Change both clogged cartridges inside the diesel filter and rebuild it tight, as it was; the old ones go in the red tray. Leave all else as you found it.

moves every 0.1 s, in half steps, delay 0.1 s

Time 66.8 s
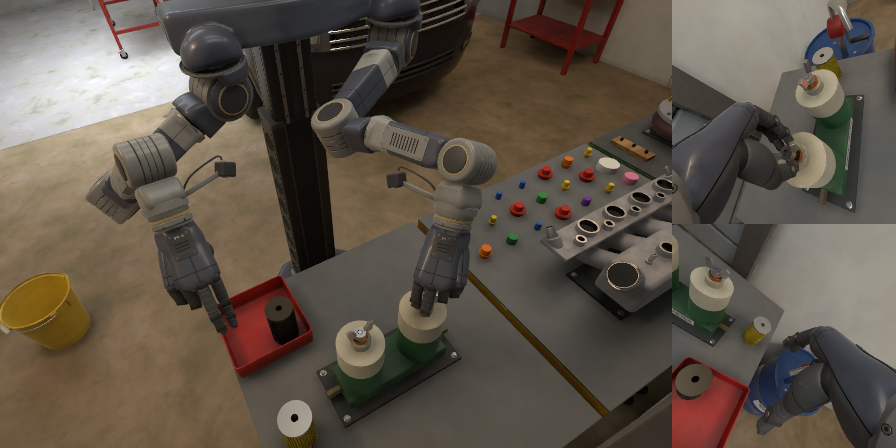C545 R441628347500600500544500410096t515488623i524606624m506606625r490540566l479539559e381623410 L528640349500600500541500591022t516473624i524436626m506436625r490457556l478458550e496606430

Lr500501504l501503505
Lr500502505l501501506
Lr500501504
Lr500502503l500500503
Lr500500502
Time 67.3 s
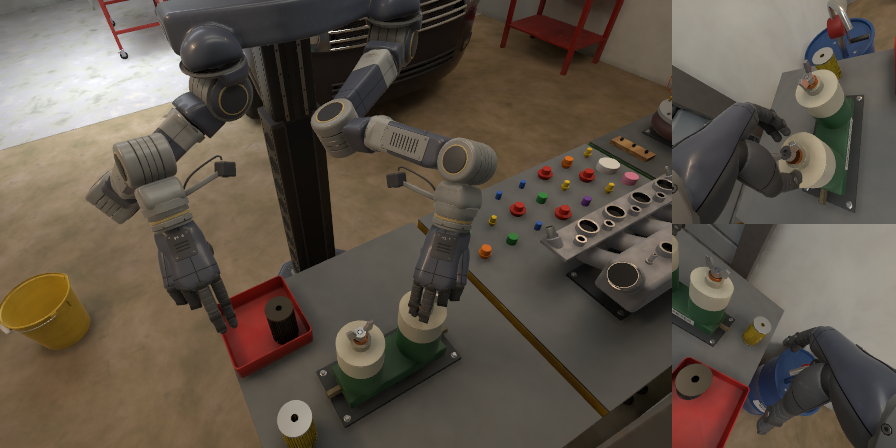C545 R441628347500600500544500410096t515488623i524606624m506606625r490540566l479539559e381623410 L528640349500600500541500591050t515486624i524421626m506421626r490459564l479461558e496605430

Lr500500502l500500501
L500498504
L498498506496496500500
L496498509493492502500
L491498514490486505500
L488496515485482505500e462510526
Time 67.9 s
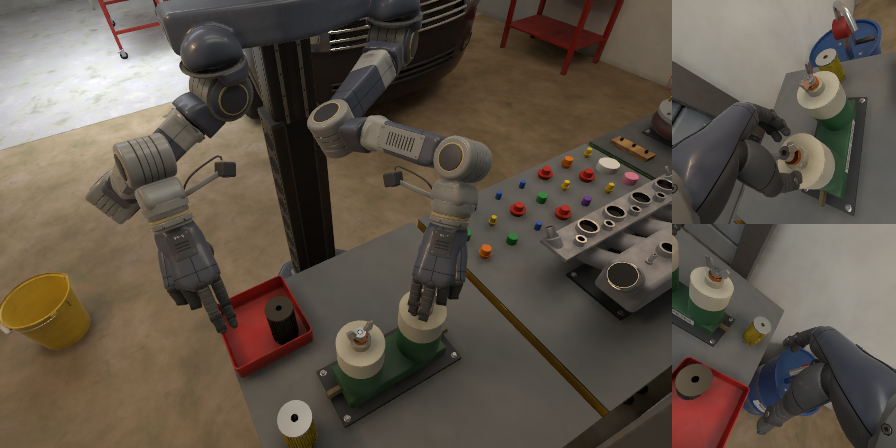C545 R441628347500600500544500410096t515488623i524606624m506606625r490540566l479539559e381623410 L527640350499600497537504593050t515486624i524421626m506421626r490460566l478461559e494606432

L487496518482480504500e455512534
L486496520482478504500
L487498518483478504500
L490498515485482505500
L493498512489486502500
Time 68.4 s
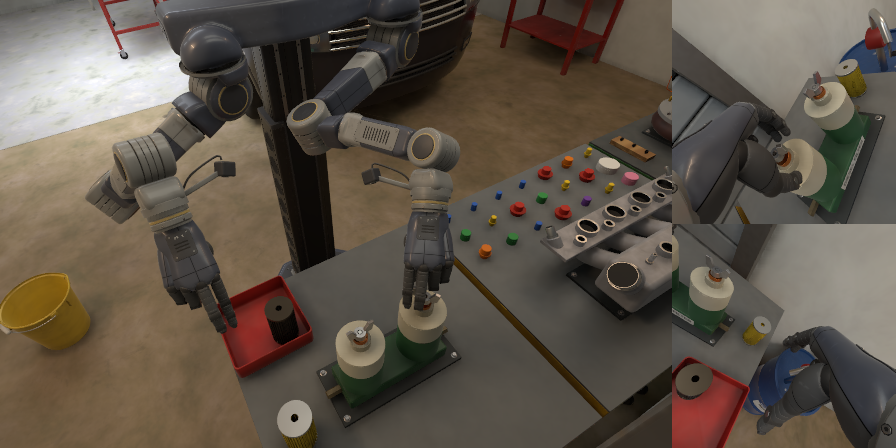C545 R441628347500600500544500410096t515488623i524606624m506606625r490540566l479539559e381623410 L523640353497598480518520596050t515486624i524421626m506421626r490460566l478461559e482611441

L496498516493490502500
L498500533
L503500548
L517500547
L534498534e504500495
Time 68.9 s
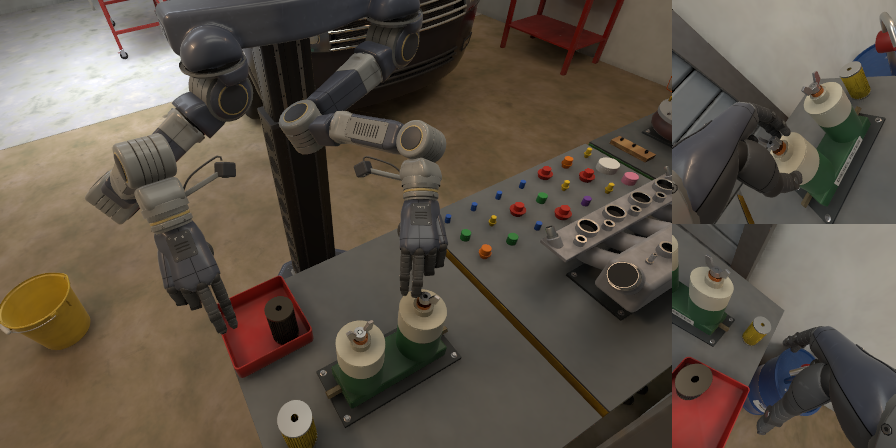C545 R441628347500600500544500410096t515488623i524606624m506606625r490540566l479539559e381623410 L522639361497597475512525596052t515486624i524421626m506417626r490460566l478461559e477615449

L547498518m500505499e517494478
L552498503m500506498e526496469
L554500488m499505499e533494463
L548500475e533490463
L527500461e528490470
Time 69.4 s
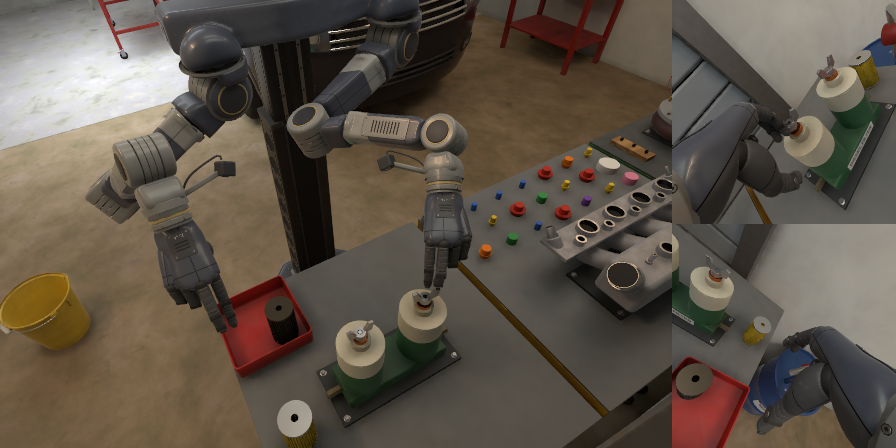C545 R441628347500600500544500410096t515488623i524606624m506606625r490540566l479539559e381623410 L534639362497597475512525596049t515486624i524421626m507423624r490460566l478461559e482614443

L505500457m499499500e518490481
L481500465m500498500
L464500476
L452500491i500497499
L448500506
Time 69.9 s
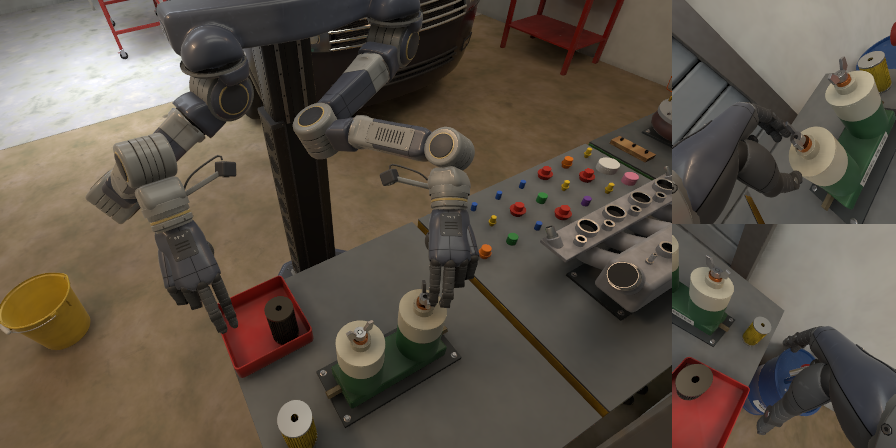C545 R441628347500600500544500410096t515488623i524606624m506606625r490540566l479539559e381624410 L532640353497597476511525596049t515486624i523423626m506421625r490460566l478461559e485612440

L450498520i501497499
L458498533i502499500e468504535
L477500545e471502532
L497500548i500501501m500502500e483508523
L521500542i499502500m500504500e498508506
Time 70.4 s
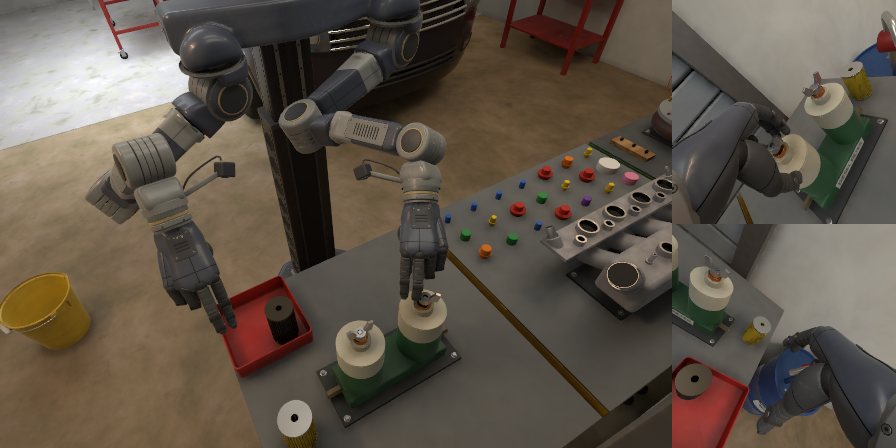C545 R441628347500600500544500410096t515488623i524606624m506606625r490540566l479539559e381623410 L522640359497597475512525596053t515486624i524419625m506417625r490460566l478461559e477614448

L539498527m500505500
L551498513i500501500m500506499
L554498499m500506499
L552500486m499505499
L545500472
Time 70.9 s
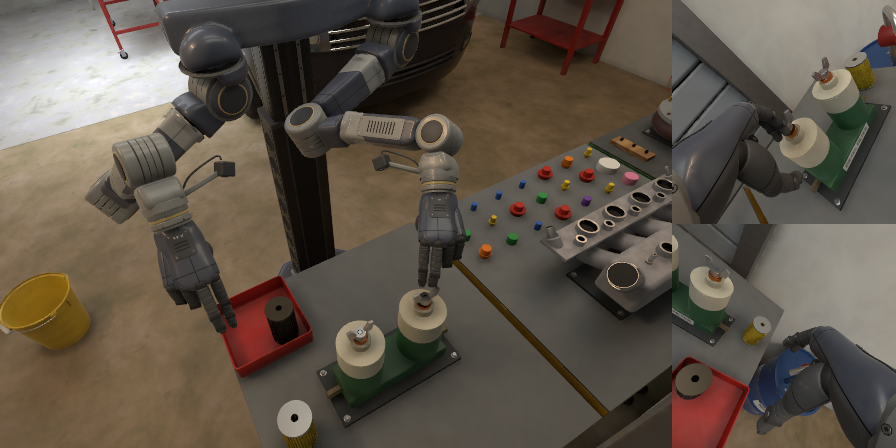C545 R441628347500600500544500410096t515488623i524606624m506606625r490540566l479539559e381623410 L532639363497597475512525596049t515486624i524421625m507423625r490460566l478461559e480615445

L524500460e525488473
L499498457m499498501e513486483
L476500467m500497501e499492497
L460500481i500497500e485498511
L451500494i500496500m500498500
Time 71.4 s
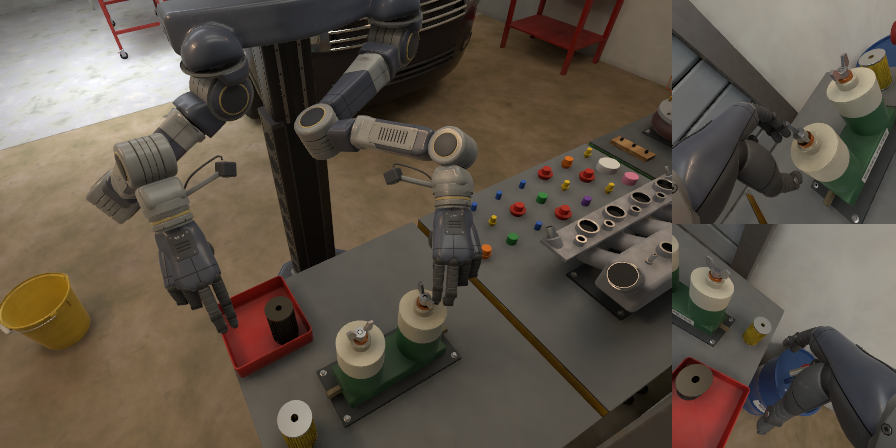C545 R442628347500600500544500410096t515488623i524606624m506606625r490540566l479539559e381624410 L533640353497597476511524596048t515486624i523423625m506422625r490460566l478461559e486613439

L448498508
L451498522i501497500
L463500537
L484500548
L501500548i500502500e484504520
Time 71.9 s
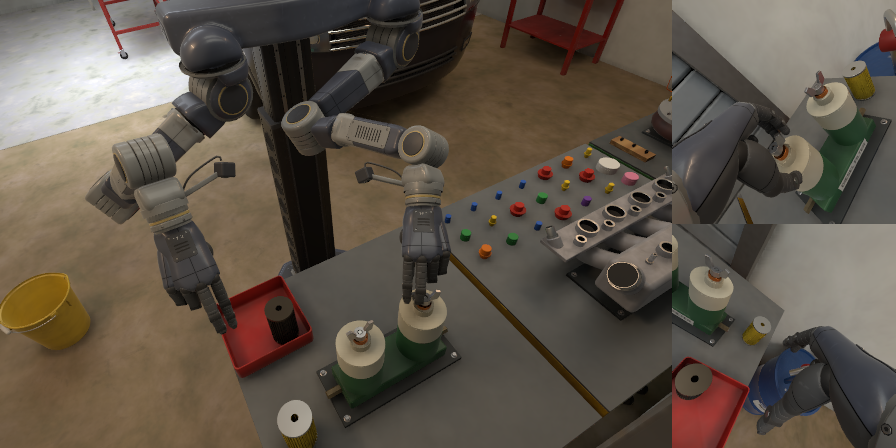C545 R441628347500600500544500410096t515488623i524606624m506606625r490540566l479539559e381623410 L522640357497597475511525596053t515486624i524419625m506417626r490460566l478461559e478615447

L525498537m501505499e497500501
L542498524m500507499e512500485
L554498510e526498471
L555500497m499506499e532498467
L551500483e532494465
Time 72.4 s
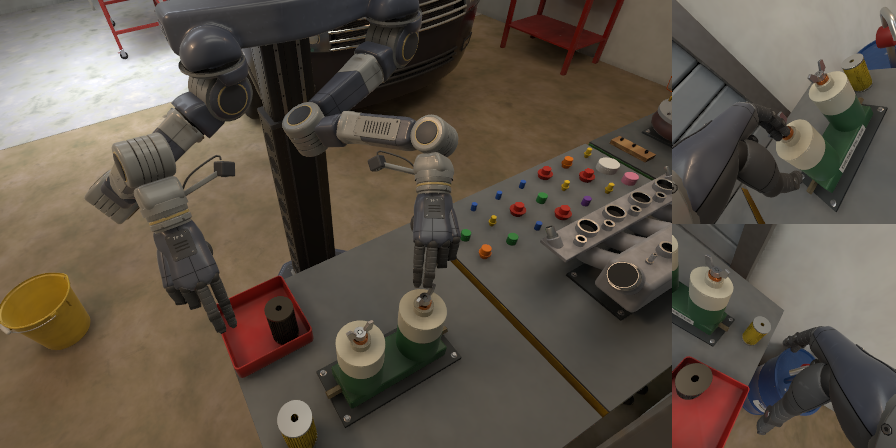C545 R441628347500600500544500410096t515488623i524606624m506606625r490540566l479539559e381623410 L530640363497597475512525596050t515486624i524420625m507421625r490460566l478461559e479615446

L539500470e532490467
L517500460e524490475
L495500457m500497500e511492487
L473500469m500497500e497498501
L459500485m500497501e484500513
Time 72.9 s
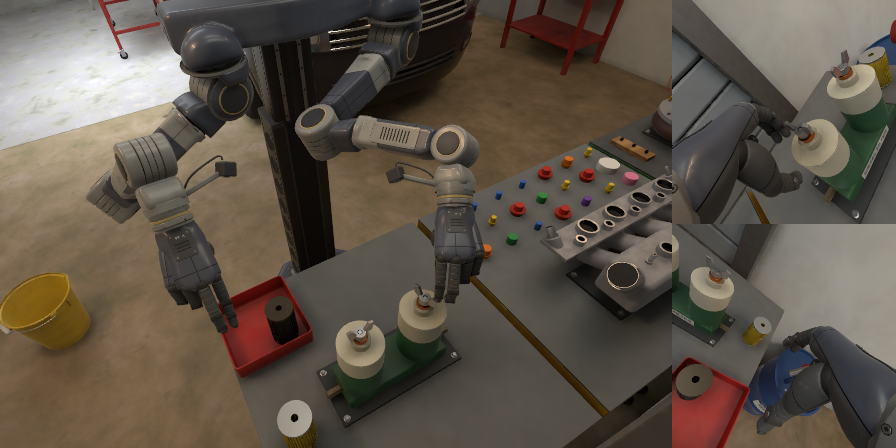C545 R442628347500600500544500410096t515488623i524606624m506606625r490540566l479539559e381623410 L535640354497597476512524596048t515486624i523423625m506423625r490460566l478461559e486613439

L449500498i501496501e474502522
L447498510e470506529
L453498527e468508533
L468500539e470508534
L489500547i500502499
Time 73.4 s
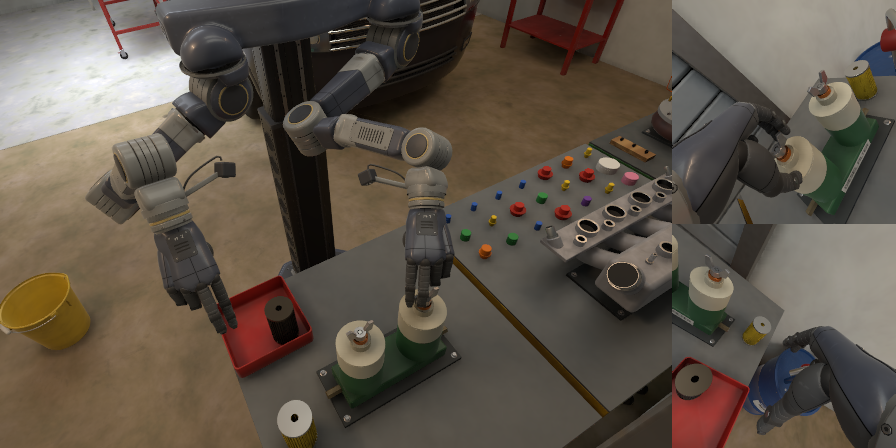C545 R441629347500600500544500410096t515488623i524606624m506606625r490540566l479539559e381624410 L523640356497597475511525596052t515486624i524419626m506418626r490460566l478461559e479614445

L508498548
L530498535m500506499
L544500519
L554500505m499507498
L555498495e530492466
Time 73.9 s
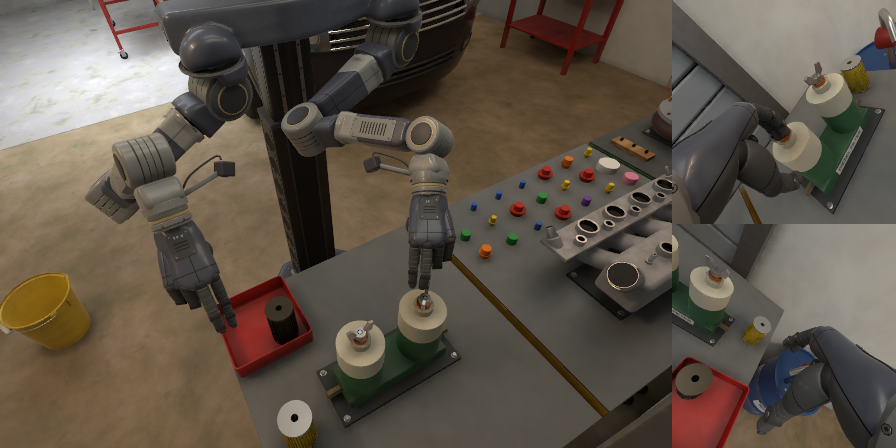C545 R441628347500600500544500410096t515488623i524606624m506606625r490540566l479539559e381623410 L528640363497597475512525596051t515486624i524420625m507419626r490460566l478461559e478616448

L550500480m499504499e530488464
L534502466e529488468
L508500456m500498501
L491498456m500497501
L490498475m500497501
